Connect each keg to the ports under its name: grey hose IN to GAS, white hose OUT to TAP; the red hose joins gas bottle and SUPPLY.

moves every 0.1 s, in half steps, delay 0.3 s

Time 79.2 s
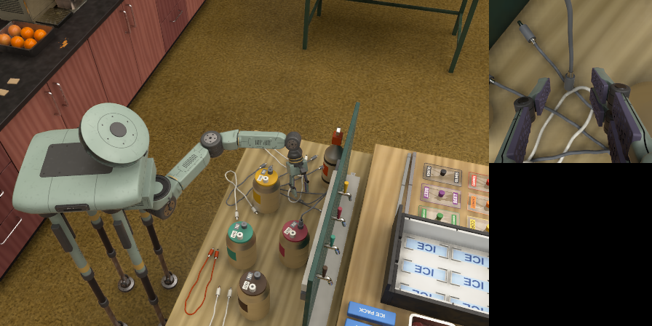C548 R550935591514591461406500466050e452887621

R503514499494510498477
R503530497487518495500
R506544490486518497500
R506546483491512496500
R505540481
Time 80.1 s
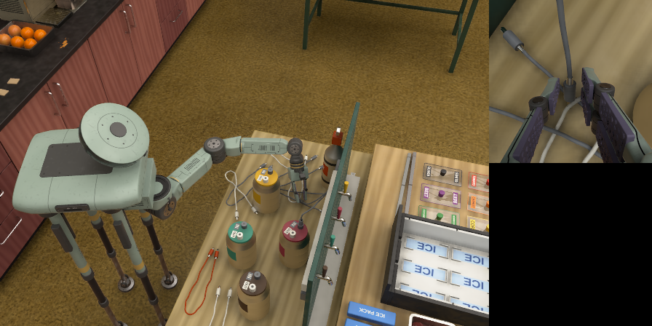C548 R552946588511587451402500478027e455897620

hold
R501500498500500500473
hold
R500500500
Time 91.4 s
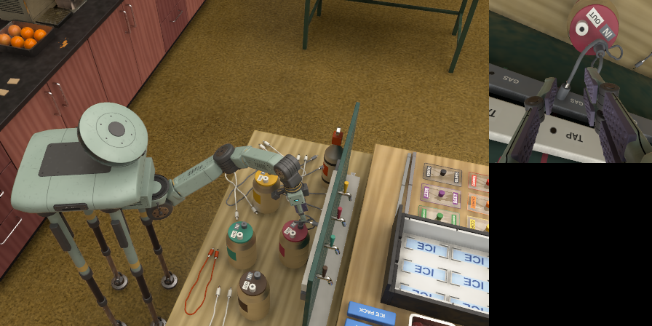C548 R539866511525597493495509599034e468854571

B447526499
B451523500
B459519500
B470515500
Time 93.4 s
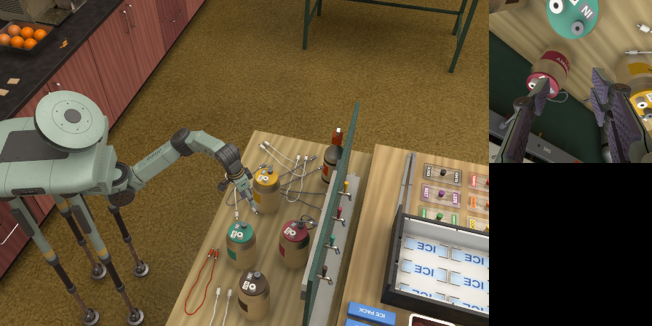C548 R492868529529596497450518585051e427853596

R478526513490442503500
R482526514490442503500
R484528515492442503500
R485528516492442503500
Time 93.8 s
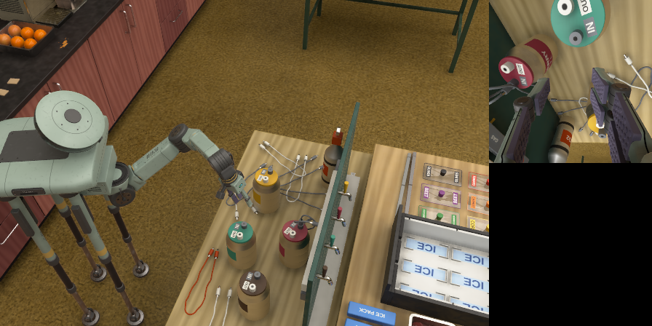C548 R486873532529596503418523553051e425852600

R488528519492442503500
R490530522490440503500
R492528521490440503500
R493528523492442503500
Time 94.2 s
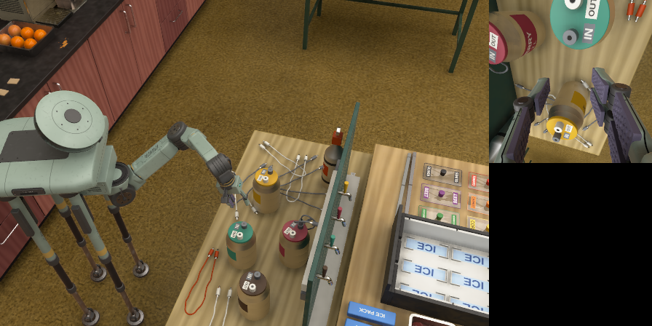C548 R483879535524597509403523512051e424852602

R497528525492442503500
R498530527490440503500
R498530527489440502500e496512522
R497528529491442501500e495512524
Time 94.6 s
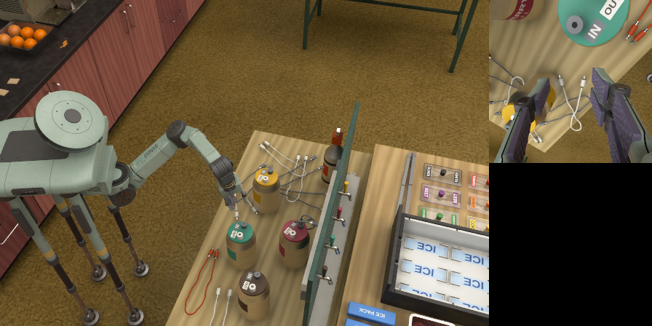C548 R481886540517598512408521467051e422852605

R497530529491442501500
R499528532491440501500
R501528532491440501500
R501530532491440501500
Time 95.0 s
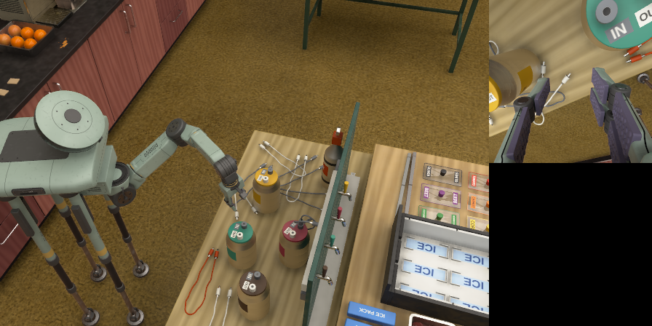C548 R481892546511599511432516429051e421855610

R501530532491442501500e494522528
R500528534493440502500e497534529
R499530536493438502500e493526529
R499530532494440500500
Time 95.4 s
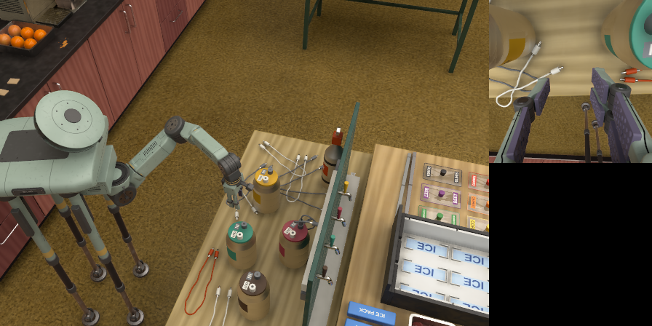C548 R481899553506599508471510405051e419857616

R498530533494440500500
R498532533493440502500
R497534535495438502500
R496532533495440502500
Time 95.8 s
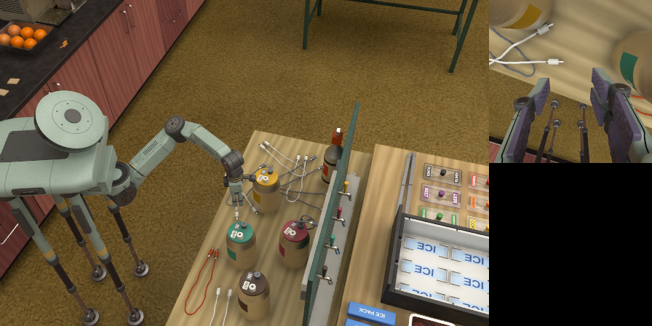C548 R480905561503600505516504401051e416861622

R495534530492440503500
R495536530492440503500e486528531
R495536530492440503500e490542532
R493540529492440503500e483534532
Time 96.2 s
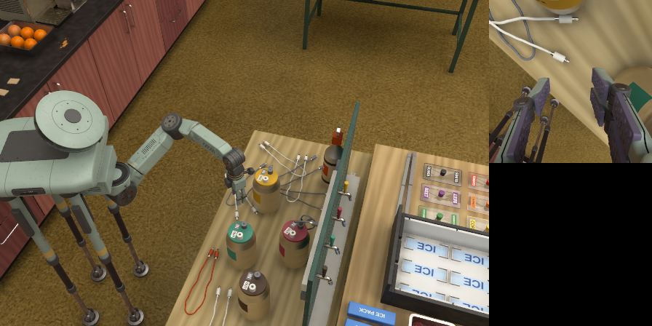C548 R480913568500600501559501419051e412862628

R492542527492440503500e479520528
R491544522492440503500
R490546520492442505500
R490550515492446503500
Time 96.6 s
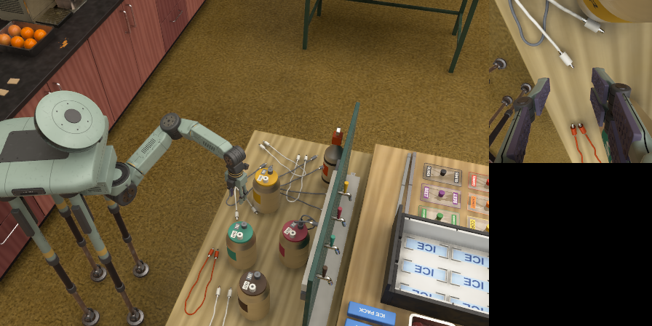C548 R478921575499600494589499454051e408869635

R492548510493454502500
R494540504496466500500
R498530499497478501500
R498516499
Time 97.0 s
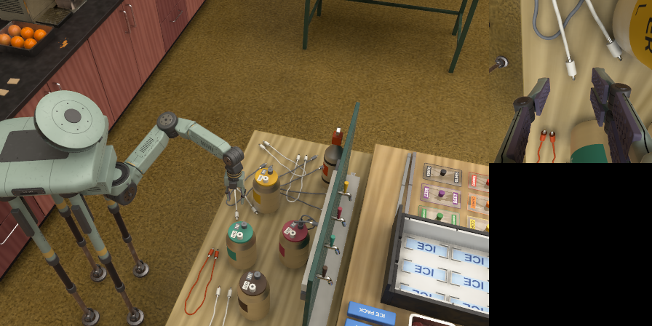C548 R476932578500599488600499494051e403872640

R500504500500498500500
R500500500
R500500500
R500504500500500500476
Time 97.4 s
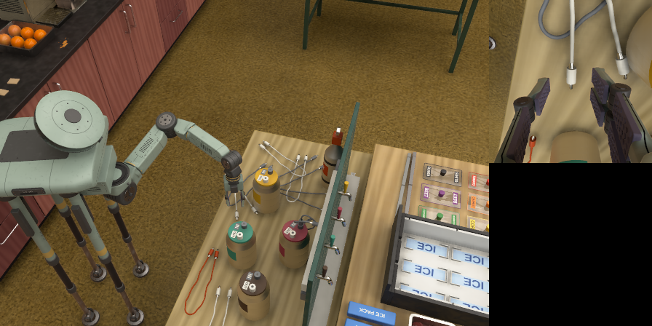C548 R476937579501599486600500508051e402873640

R502518501501502498500
R502536501500504496500
R501550498
R501554498501502498500
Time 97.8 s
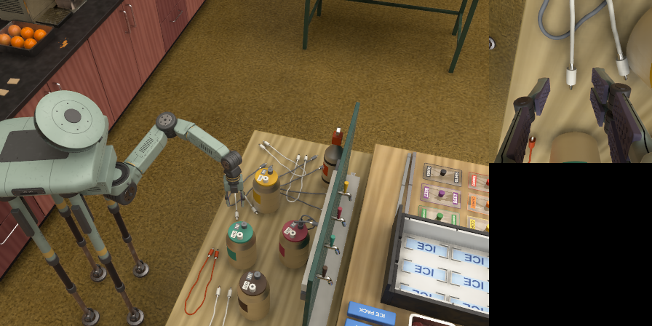C548 R476940579502599487600499507043e402874641

R501544496
R501530496
R501518498
R499510497
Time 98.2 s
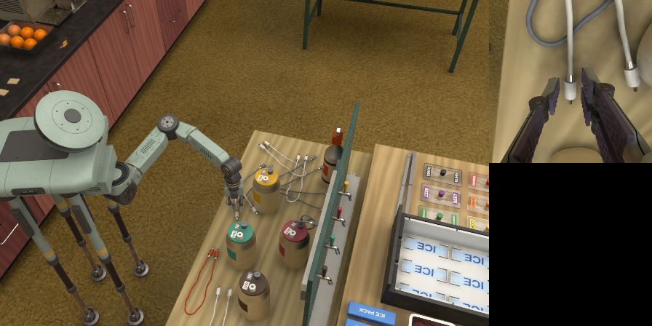C548 R476950578503599487600498506027e403879641

hold
hold
R500500500500500500473
hold
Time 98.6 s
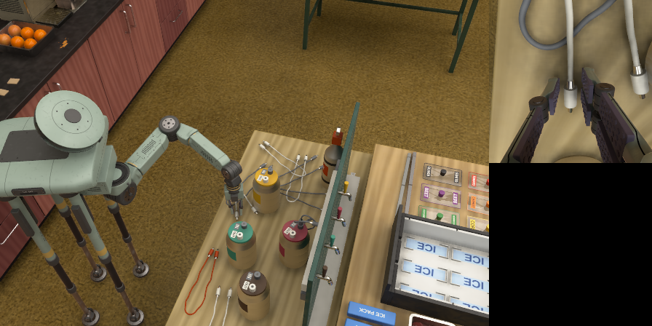C548 R476952578503599487600498506027e404880641

hold
hold
hold
hold
hold
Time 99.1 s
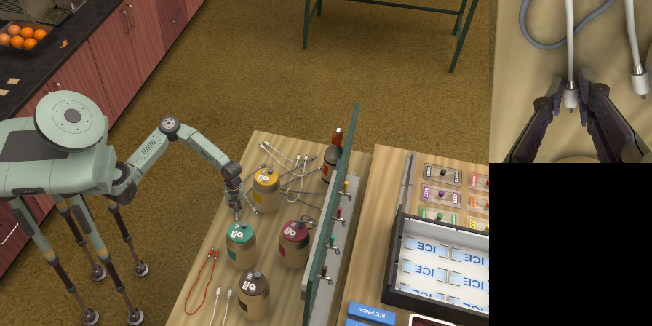C548 R476952578503599487600498506017e404880641

hold
R500488500
R500474500
R501450498503502499500
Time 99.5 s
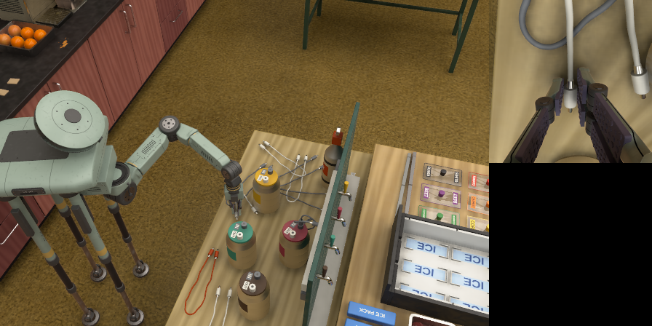C548 R476952578503599487600498506016e404880641

R503432497504504500500e499470491
R505410491508512497500
R507398488510520495500
R506388485512526492500e508462479
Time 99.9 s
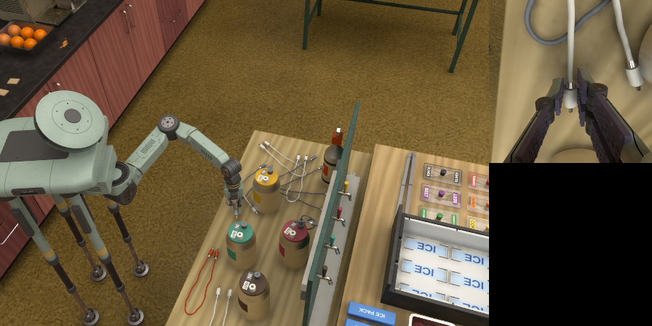C548 R476944578504599488600497505016e403875640

R508392486509530488500e507482488
R509398488509532486500e502476488
R507396488510534485500e499470485
R506394485511534483500e508486486
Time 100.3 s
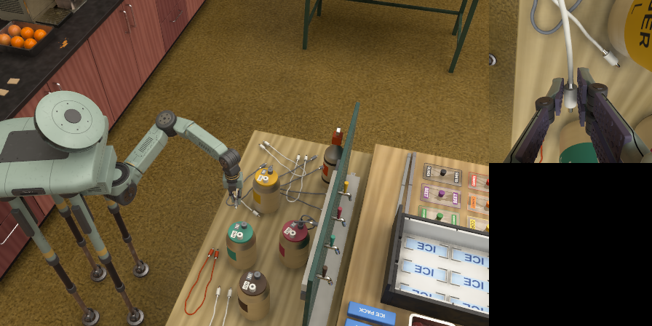C548 R477921575507600494599492489016e404867636

R507400488511534483500e508486486
R507402488512534481500e503470482
R508400486513532482500
R506398483516532480500
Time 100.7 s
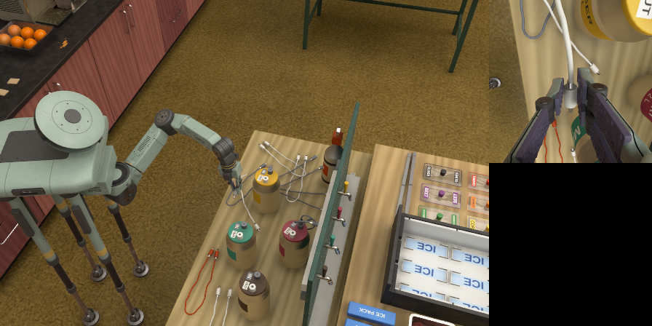C548 R479898572519598498591482463016e405862633

R507402481516528480500
R509400478517526477500e508468469
R513400473520524476500e518478464
R517408466522520476500e519470456
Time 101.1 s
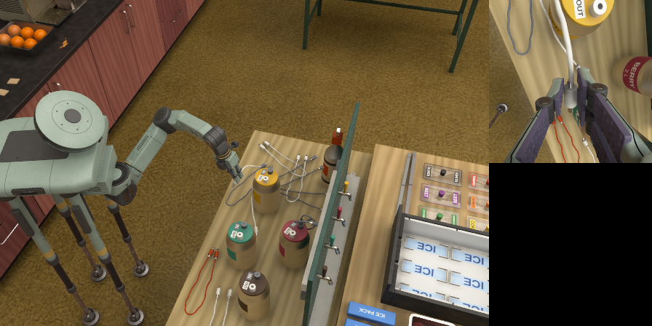C548 R480876568532595502576476440016e404853628

R523418455524518475500e526474448
R533442436525516473500e531478441
R543476422525512473500e534484440
R551504417527510469500e540498440
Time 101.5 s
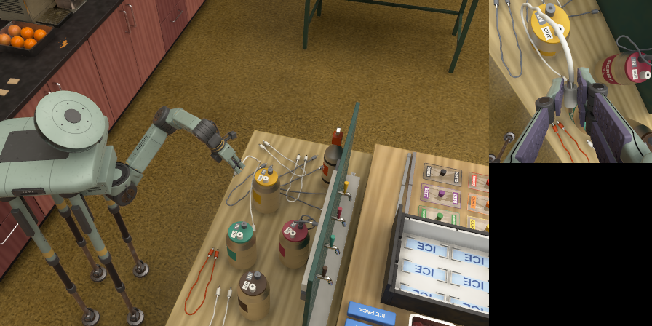C548 R483855562549587509560474424016e409847618

R557522417527508469500e556524442
R562534423527506469500e566542440
R567538425527504468500e557538436
R572540429527504468500e552542436
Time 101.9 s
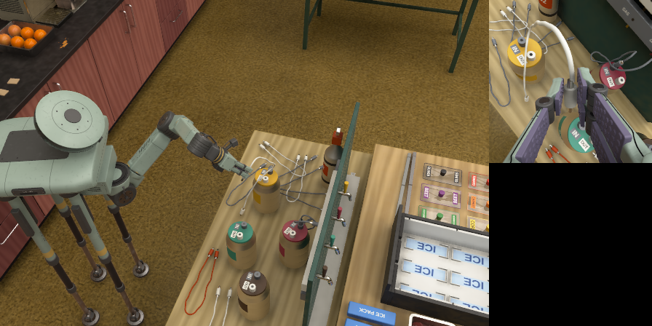C548 R493851545566572520548480414016e418847605

R572542435527504469500e543536439
R572552440526504471500e533528442
R573560442525504473500e529530440
R569570447523504474500
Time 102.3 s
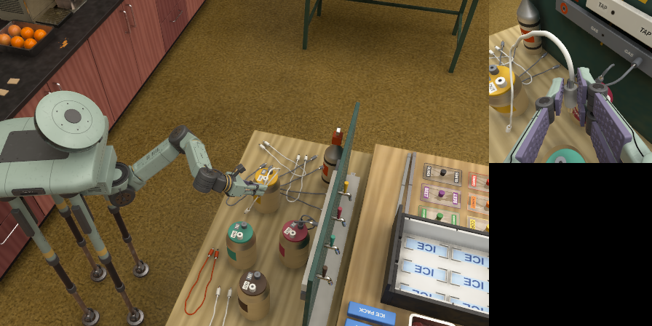C548 R508858530581551531542488410016e430855590

R565580452520504476500
R554580459514506480500
R544572468510508485500e517534472
R531554480506508490500e511522483
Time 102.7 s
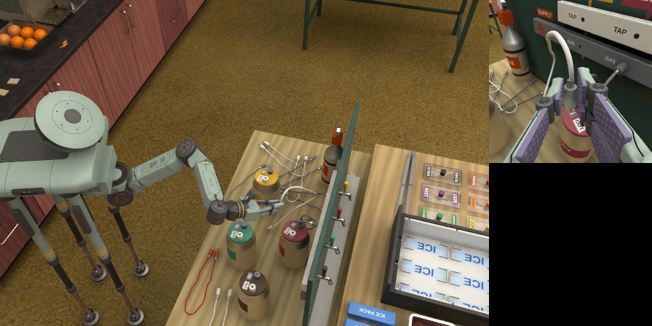C548 R523871518589528537539497408016e436862577

R520538486502506494500e506514490
R510524495
hold
hold
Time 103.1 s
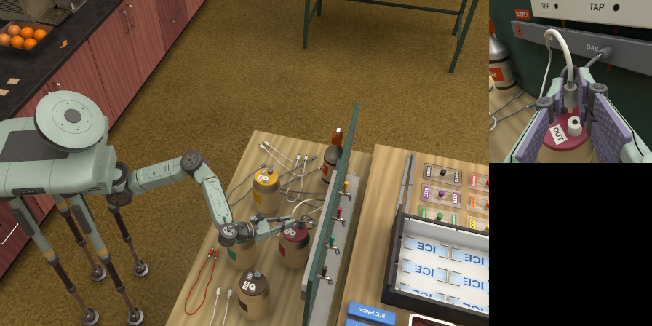C548 R531884511593515534535500406016e438868573

R500500500
hold
hold
hold
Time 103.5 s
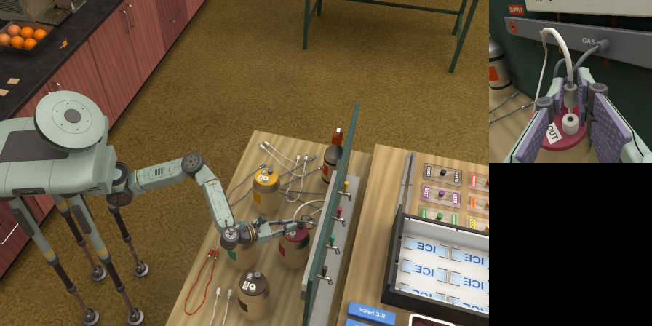C548 R532886511593515533534500406016e439868573

hold
R502504501
R502510501
R502516501
R502520501
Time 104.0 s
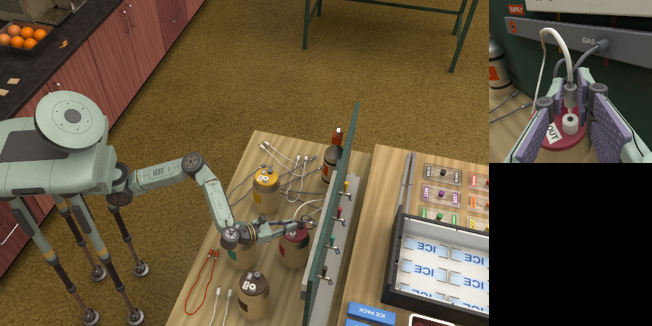C548 R532886511593515533534500406016e439868573

R502520501
R500518500
R500514500
R502510501
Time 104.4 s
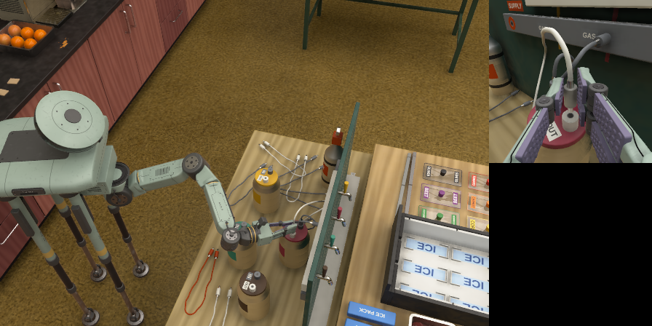C548 R533889511593515533534500406016e439870573

R502508501
hold
hold
R502500501
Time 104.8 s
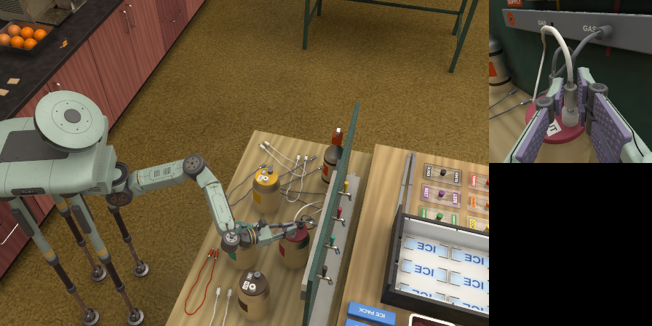C548 R533891511593515533534500406016e440871573

R502492501
R500484500
R498474499501500498500
R497478501
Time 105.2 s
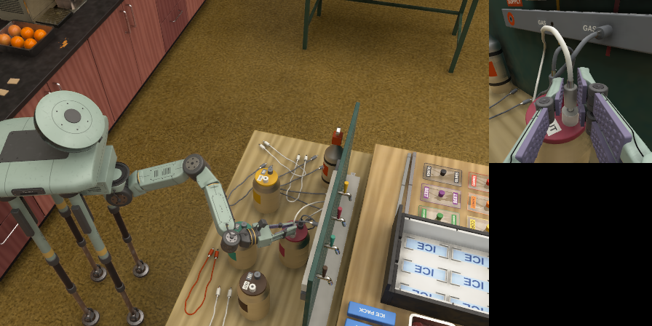C548 R533891511593516533534500406016e439871573

R500488500
hold
hold
hold
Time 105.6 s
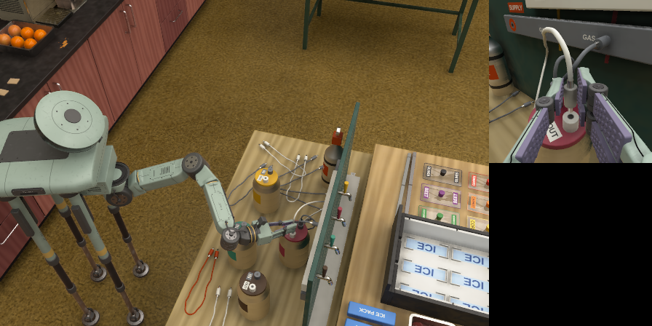C548 R533887511593515533534500406016e439869573

hold
hold
R500504500
R502510501
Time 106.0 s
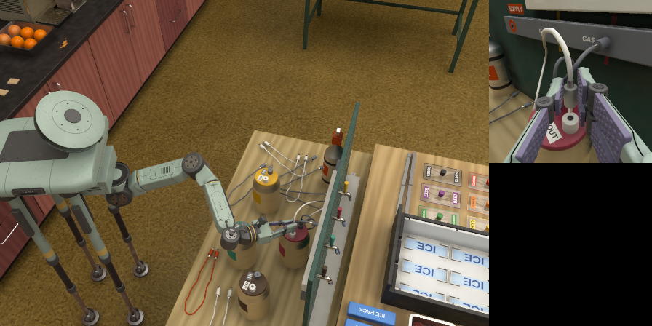C548 R533887511593515533534500406016e439869573

R504516501
R502518501
R500518500
R500516500
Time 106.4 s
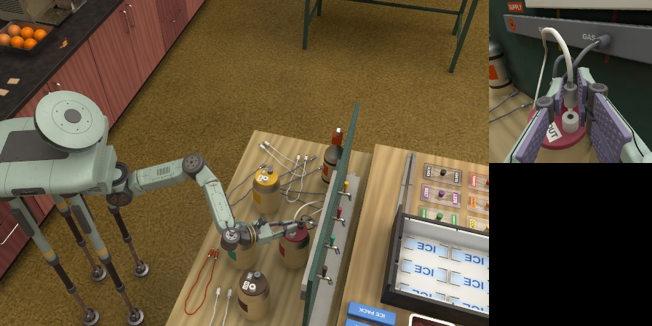C548 R533889511593515533534500406016e439870573

R502512501
R504512501
R504510501500500500500
R504510501
